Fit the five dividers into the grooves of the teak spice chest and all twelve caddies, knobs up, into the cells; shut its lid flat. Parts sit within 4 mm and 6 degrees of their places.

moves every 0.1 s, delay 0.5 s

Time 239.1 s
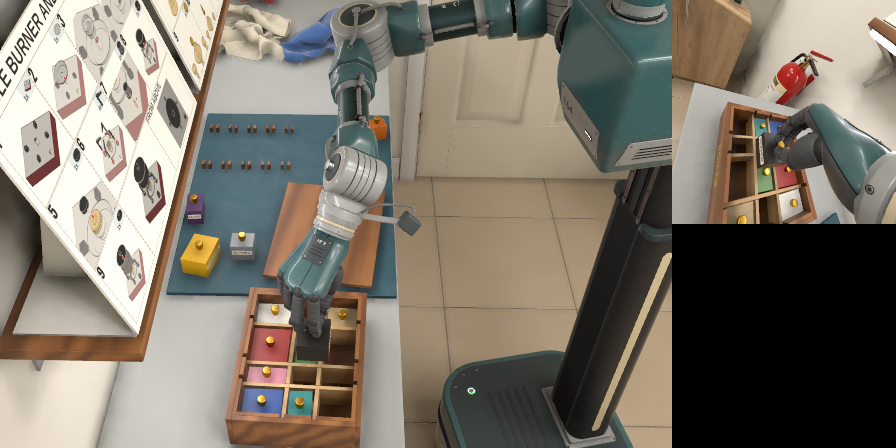C545 R494726423491599486449483416004t515538624i524556625m506557626r490540561l480538557e513677534

R502503497
R501500500
hold
hold
hold
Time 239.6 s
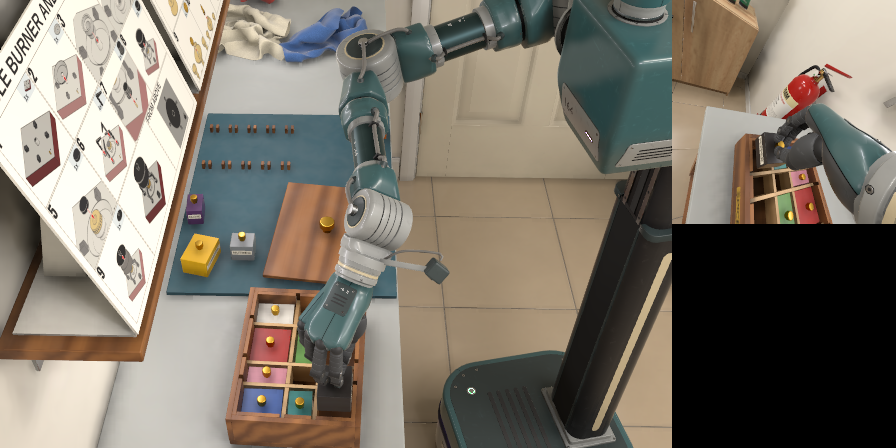C545 R500729408491599486449484416004t515538624i524556625m506557626r490540561l480538557e515678519

hold
R500500501
hold
hold
hold
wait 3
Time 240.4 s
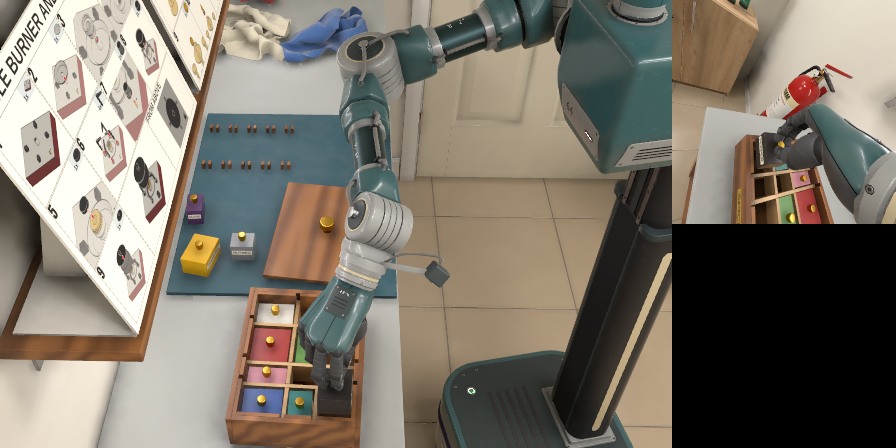C545 R500729408491599486449483416004t515538624i524556625m506557626r490540561l480538557e515679519

R501500501
R502503501501501500500
R502504501
R502504500
R501503500
R501504500
R501505500
R501506500
R501506500
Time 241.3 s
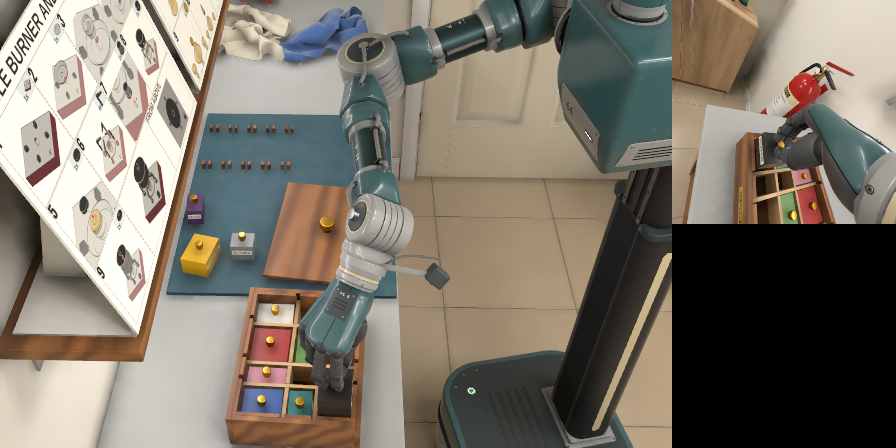C545 R500731408491599487448484416004t515538624i524556625m506557626r490540561l480538557e515679519

R501506500
R501506500
R501506500
R501505500
R501505500
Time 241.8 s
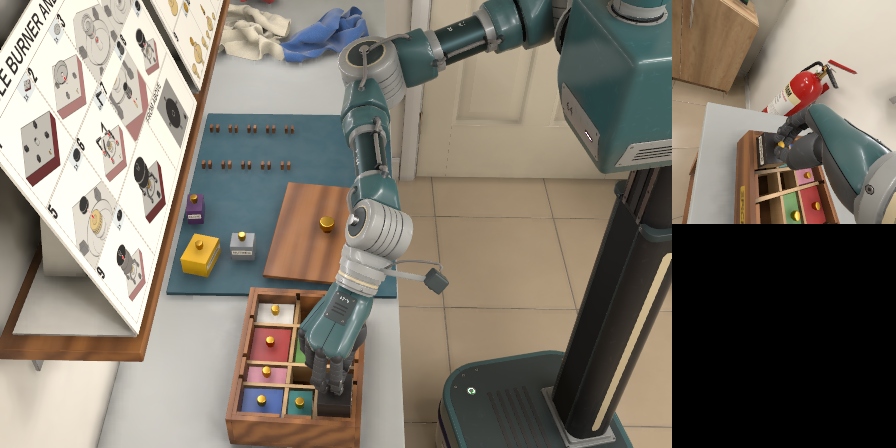C545 R500733408491599487448484416004t515538624i524556625m506557626r490540561l480538557e516681519

R501506500
R501506500500501500500
R501506500
R502506500
R502506500
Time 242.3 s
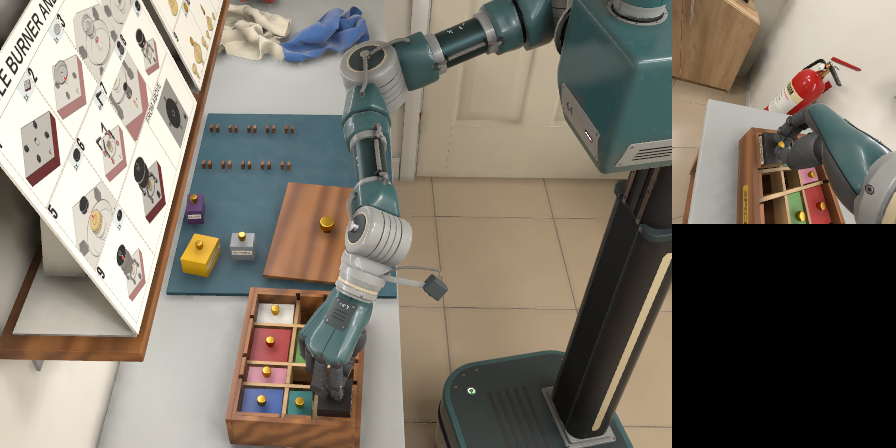C545 R500736408491599487448484416004t515538624i524556625m506557626r490540561l480538557e516683519

R501505500
R500505500
R501506500
R501506500
R501506500e501500499
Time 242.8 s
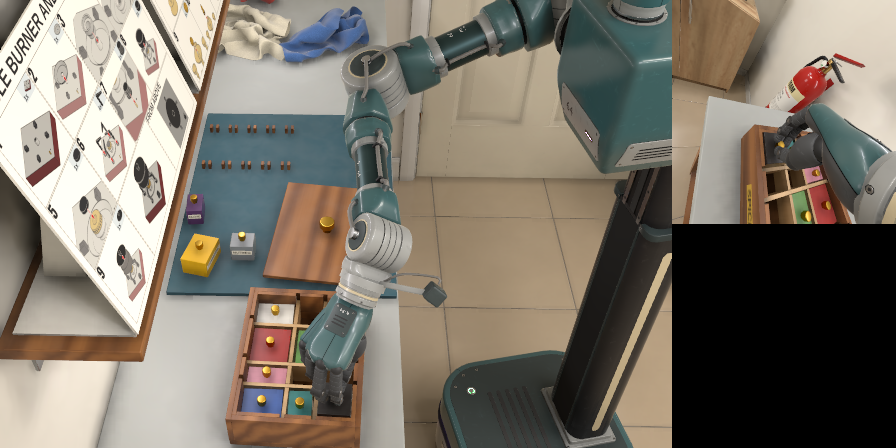C545 R500739408491599487447484416004t515538624i524556625m506557626r490540561l480538557e517685518

R501506500
R501505500
R502506500
R501505500
R501504500
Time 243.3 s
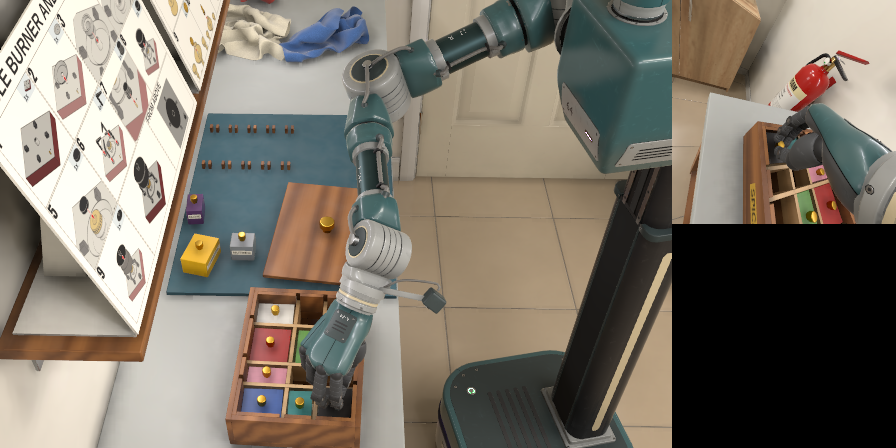C545 R500743408491599487447484416004t515538624i524556625m506557626r490540561l480538557e518686518

hold
hold
Rt501508497i499496498m500496498l500499501
R501499500t500502500i500499500m500499500l500500501
R501497500t500499500i500501500m500501500l500501500
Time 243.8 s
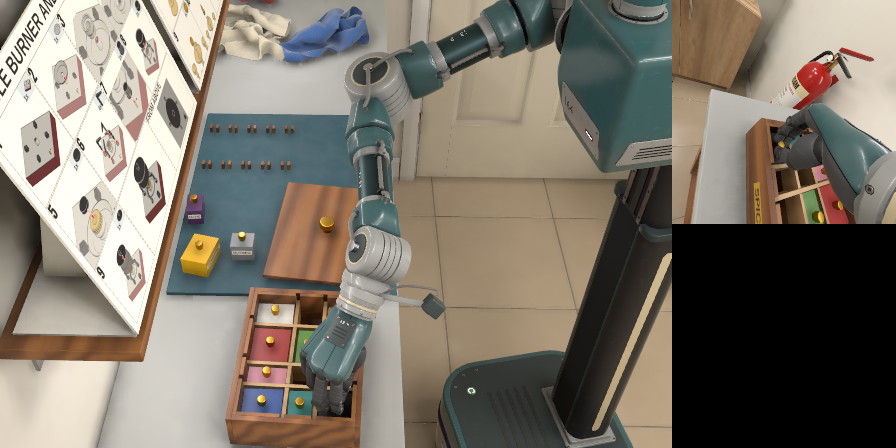C545 R500745408491599487447484416004t515538624i524556625m506557626r490540561l480538557e518687518

R501493500t500499500i500501500m500501500l500501500
R501483500t500498500i500502500m500502500
R500474503t500498500i500503500m500503500l501500500
R493474517500498500500t500494500i500506500m500506500r500500501l501500501
R484481534501497499500i499505500r500500502l500500501e488482533
R477491548502496499500m500503499r500499503e489484544
R475497553502496499500t500498500r500499503l500501501e492485547
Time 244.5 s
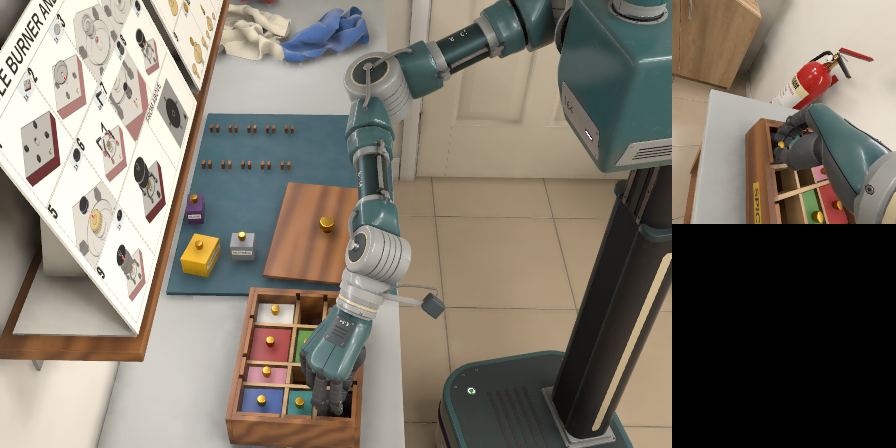C545 R500744408491599487447484416007t515536624i525558625m506559626r490541561l479538557e518686518

R475501554502496499500t500499500r500500502e496487548
R475500554502495499500r500500502l500501501e498485546
R475502554502494498500
R475501553503494498500l500500501
R474501553503495498500
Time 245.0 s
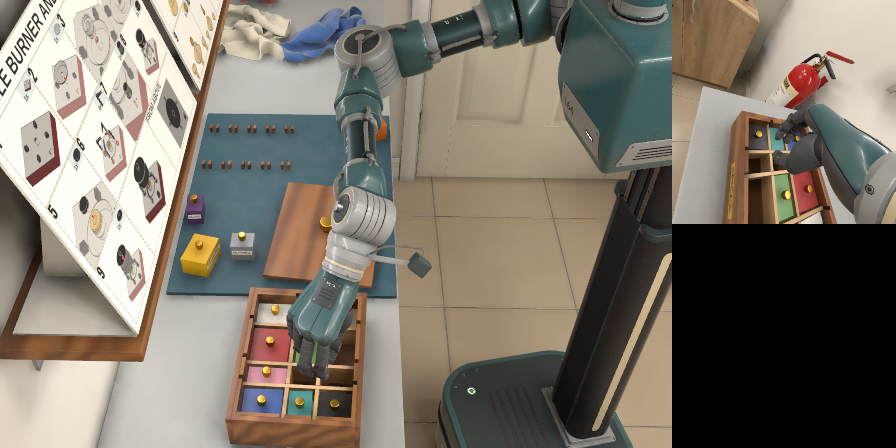C545 R494735420492599488450485415019t515530624i524563625m506565626r490540563l479538558e514680530

R475501553503495499500
R475502554502494499500
R475501553502494499500e510498530
R475502553503495499500e510500526
R475501552503495499500e510503522
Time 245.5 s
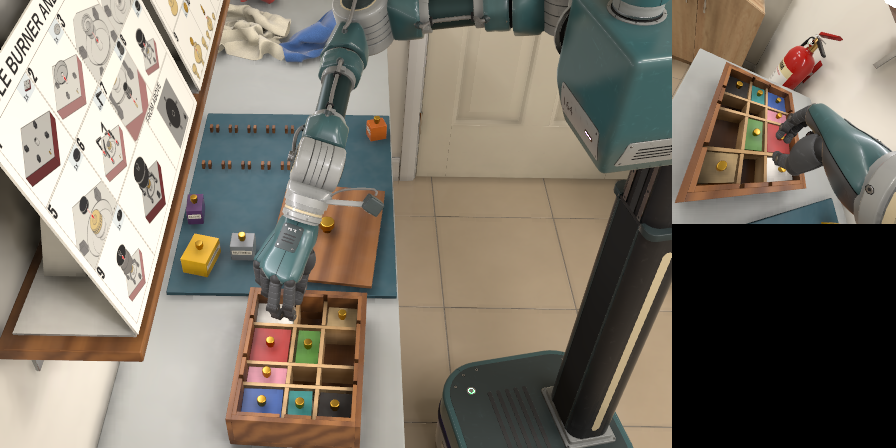C545 R481735447495599490458489410020t515530624i524564625m506565625r490540565l479539559e513673553

R476503550502495499500e510507519
R478504545502496500500
R485510533
R491513520501498500500
R497510509
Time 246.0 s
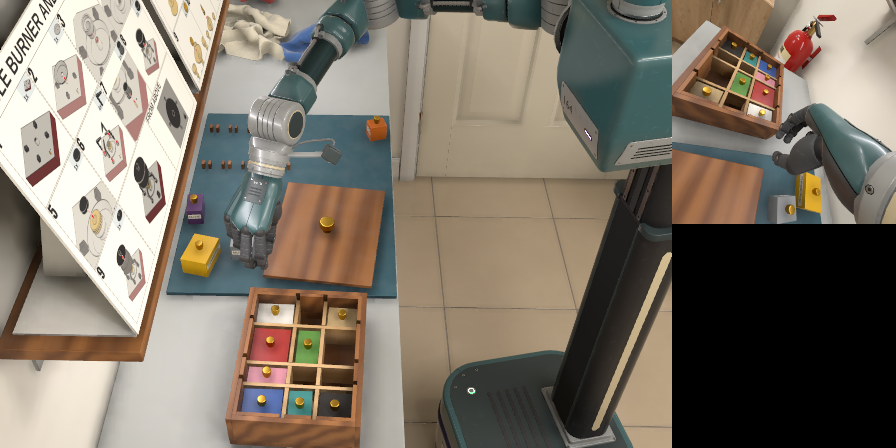C545 R467736477497600495466494406020t515530624i524564625m506565625r490540566l479539559e519671571

hold
hold
hold
hold
hold
